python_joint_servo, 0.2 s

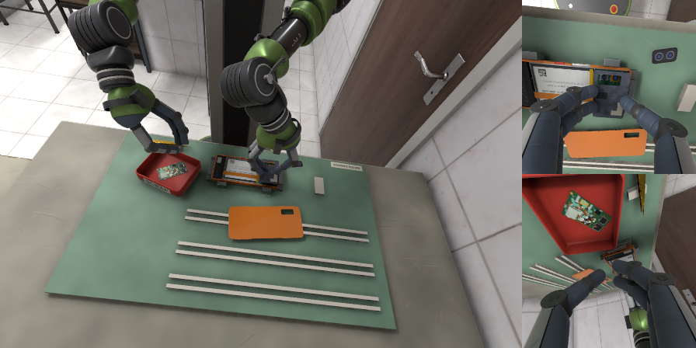R joints -2 -16 101 25 -43 -159, 441 -92 953, 8 63 -78, -96 26 11, 8, tips 0 -13 145, 12 12 147, -12 12 147. L joints -26 2 82 -37 -100 -67, 435 122 900, 0 0 -100, 3 100 0, 28, tips 0 23 145, 12 -23 146, -12 -23 147. Torso joints 827. Base. Camera 797 59 1388, -57 7 -82, -6 99 13
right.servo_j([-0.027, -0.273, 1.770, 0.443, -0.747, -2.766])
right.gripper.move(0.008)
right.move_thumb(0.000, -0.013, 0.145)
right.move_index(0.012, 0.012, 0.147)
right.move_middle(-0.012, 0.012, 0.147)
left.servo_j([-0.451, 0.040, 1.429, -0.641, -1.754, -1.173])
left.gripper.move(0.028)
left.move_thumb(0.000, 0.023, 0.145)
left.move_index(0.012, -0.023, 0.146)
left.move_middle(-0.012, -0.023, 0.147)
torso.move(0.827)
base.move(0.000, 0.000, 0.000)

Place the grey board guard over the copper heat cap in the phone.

right.move_index(0.012, 0.013, 0.147)
right.move_middle(-0.012, 0.012, 0.146)
left.servo_j([-0.456, 0.044, 1.405, -0.644, -1.741, -1.147])
left.gripper.move(0.013)
left.move_thumb(0.000, 0.014, 0.143)
left.move_index(0.012, -0.016, 0.144)
left.move_middle(-0.012, -0.014, 0.144)
